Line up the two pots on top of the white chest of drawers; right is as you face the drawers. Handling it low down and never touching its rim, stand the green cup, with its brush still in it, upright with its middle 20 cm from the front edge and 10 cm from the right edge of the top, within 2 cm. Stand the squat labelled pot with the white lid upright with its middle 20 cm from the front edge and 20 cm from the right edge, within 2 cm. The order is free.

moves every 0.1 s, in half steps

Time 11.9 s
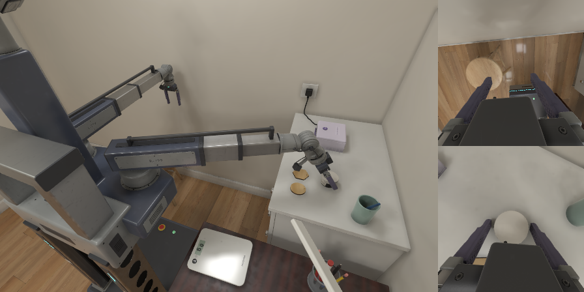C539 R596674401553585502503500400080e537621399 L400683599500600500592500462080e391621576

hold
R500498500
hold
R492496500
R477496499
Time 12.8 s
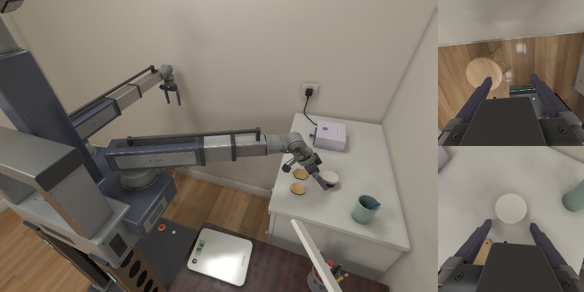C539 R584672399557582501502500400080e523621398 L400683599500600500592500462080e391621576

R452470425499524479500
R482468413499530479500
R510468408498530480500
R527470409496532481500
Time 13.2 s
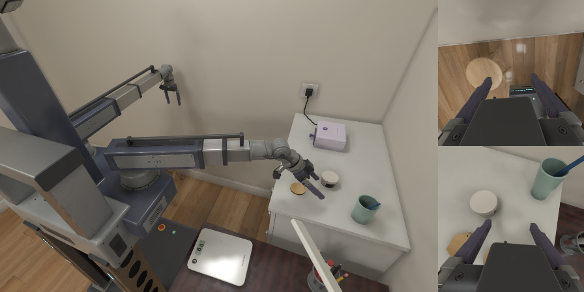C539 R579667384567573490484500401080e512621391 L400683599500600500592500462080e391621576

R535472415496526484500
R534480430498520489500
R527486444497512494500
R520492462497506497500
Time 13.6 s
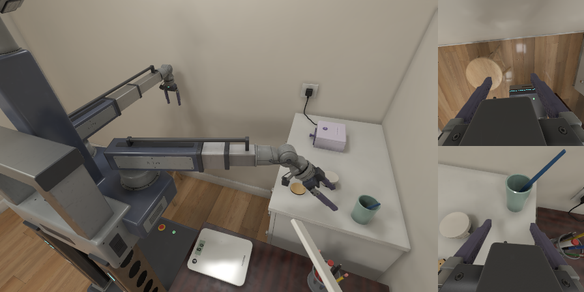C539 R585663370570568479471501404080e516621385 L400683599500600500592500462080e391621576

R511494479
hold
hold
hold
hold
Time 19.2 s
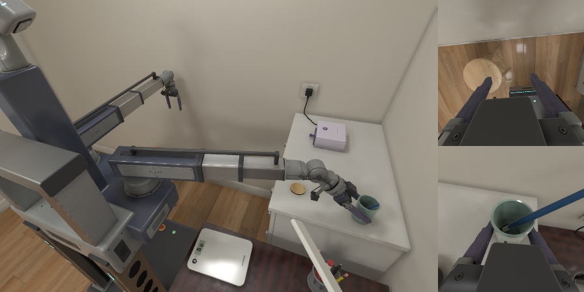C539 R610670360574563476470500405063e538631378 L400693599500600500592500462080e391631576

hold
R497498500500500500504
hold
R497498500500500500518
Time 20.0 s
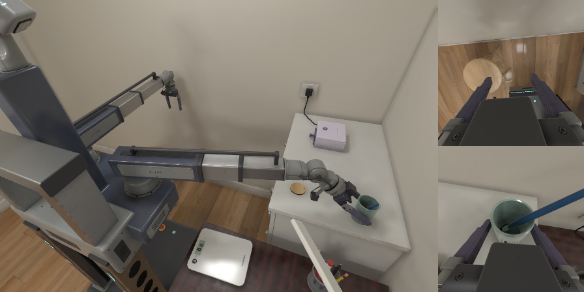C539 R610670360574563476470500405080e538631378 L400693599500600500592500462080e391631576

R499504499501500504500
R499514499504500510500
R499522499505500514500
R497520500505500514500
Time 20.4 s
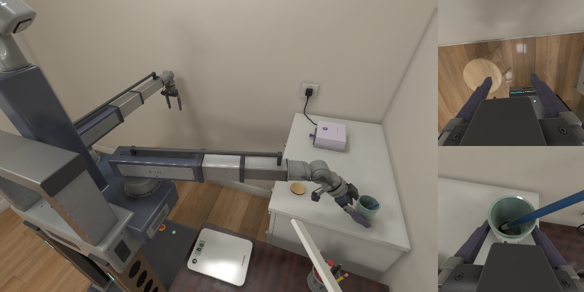C539 R610674359570568478470500405080e540631377 L400693599500600500592500462080e391631576

R499514501502500511500
hold
hold
R497496500500500500493
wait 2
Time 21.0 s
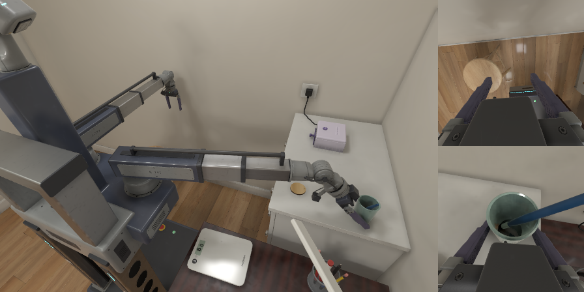C539 R610675359567571478470500405080e542631376 L400693599500600500592500462080e391631576

hold
hold
R499496499500500500493
hold
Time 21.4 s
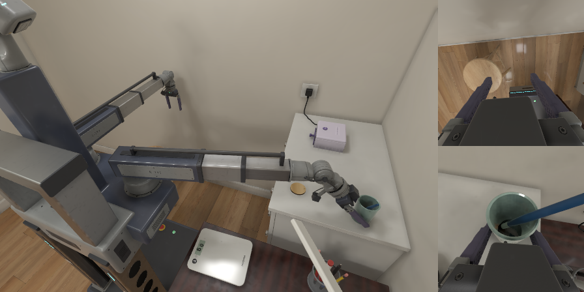C539 R610675359567571478470500405066e542631376 L400693599500600500592500462080e391631576

R499496501500500500493
hold
R499498501500500500493
hold
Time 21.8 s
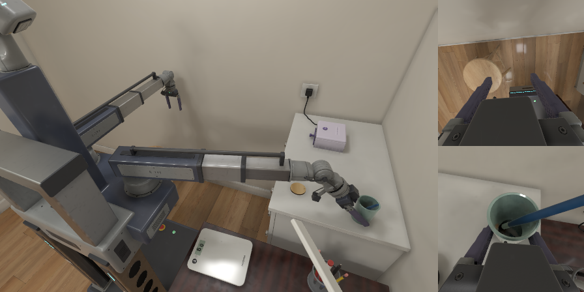C539 R610675359568571478470500405061e542631376 L400693599500600500592500462080e391631576

R499498499500500500493
R499498499500500500504
R499492499500500497500
R499486501499500493500
R499476501496500487500
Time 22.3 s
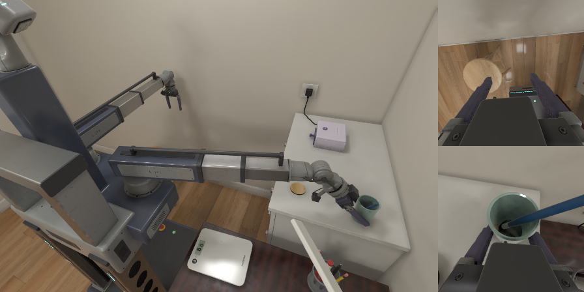C539 R610674359569569478470500405060e542631376 L400693599500600500592500462080e391631576

R499470501495500486500
R500474500496500487500
R500484500
hold
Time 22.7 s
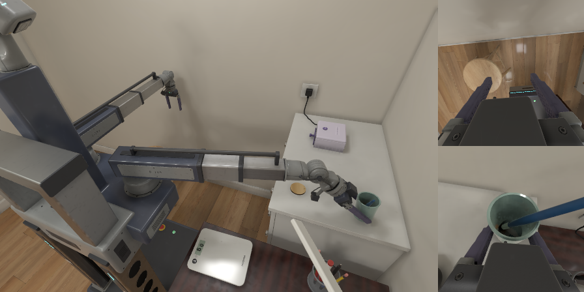C539 R610671359574563477470500405060e539631377 L400693599500600500592500462080e391631576

R497494500499500499500
hold
hold
R487498509500498500500
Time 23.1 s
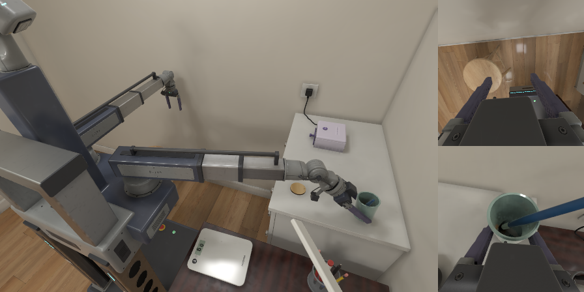C539 R610670359574563476470500405060e538631377 L400693599500600500592500462080e391631576

R471498524500496500500
R445496546500486500500
R424496562500476500500
R413498571501470501500
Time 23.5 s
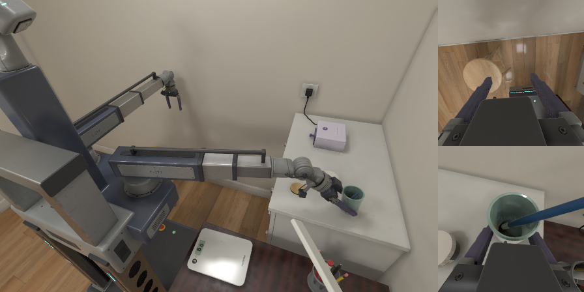C539 R599670368576563485480500402060e528631381 L400693599500600500592500462080e391631576

R416504568501472504500
R436514552501482510500
R459522533501492516500
R481522515502498514500
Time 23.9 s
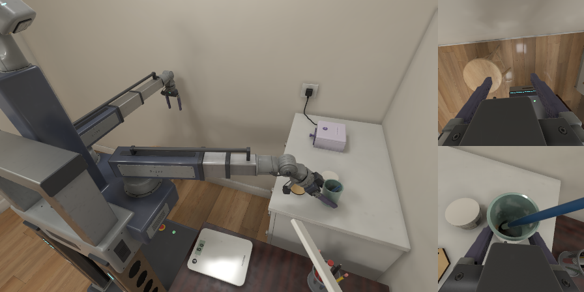C539 R588673378573568493491500400060e517631384 L400693599500600500592500462080e391631576

R494516505502500511519
hold
R499502499
hold
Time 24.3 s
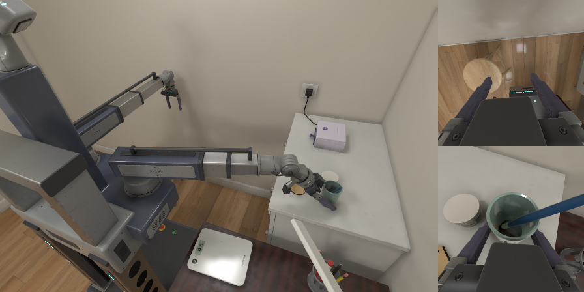C539 R587675378570571494491500400078e518631384 L400693599500600500592500462080e391631576

hold
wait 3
R483494502
R463492504499500496500
R432486506499500493500
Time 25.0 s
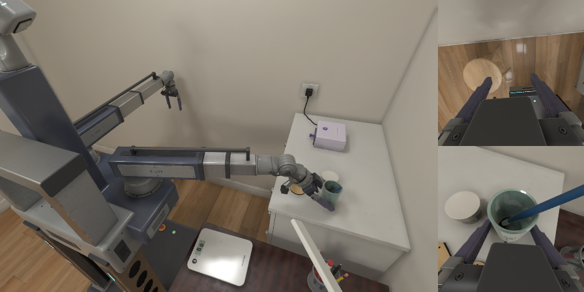C539 R586675378571570494491500400079e515631385 L400693599500600500592500462080e391631576

R409484508500500492500
R403486508499500493500
R416492507
R440496506
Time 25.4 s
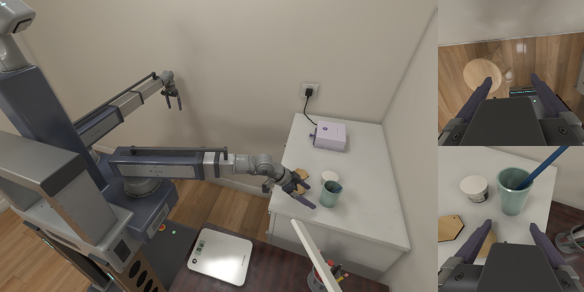C539 R568673380574567493491500400079e496631386 L400693599500600500592500462080e391631576

R460498504
R480498502
hold
hold
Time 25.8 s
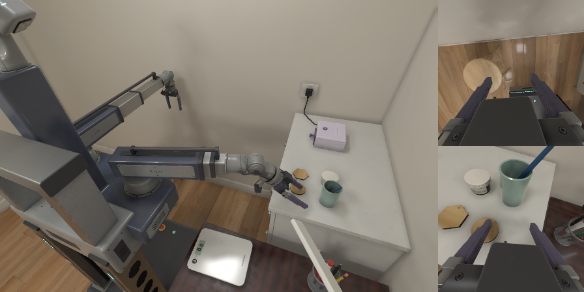C539 R563673380574567493491500400079e491631387 L400693599500600500592500462080e391631576

hold
hold
hold
hold
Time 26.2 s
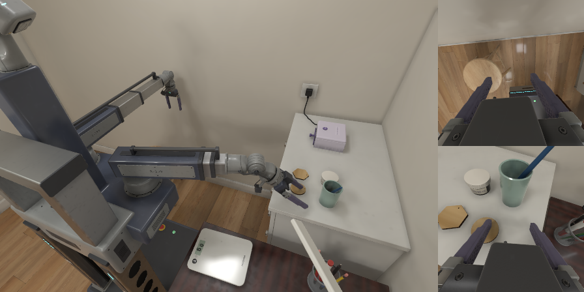C539 R563673380574567493491500400079e491631387 L400693599500600500592500462080e391631576

hold
hold
hold
hold
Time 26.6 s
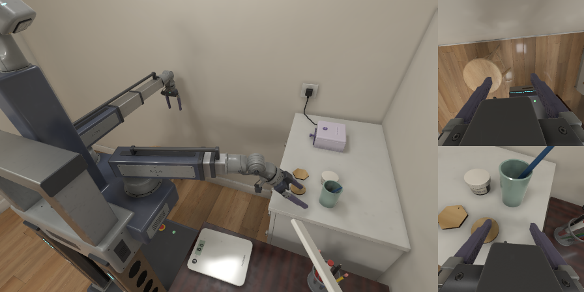C539 R563673380574567493491500400079e491631387 L400693599500600500592500462080e391631576

done
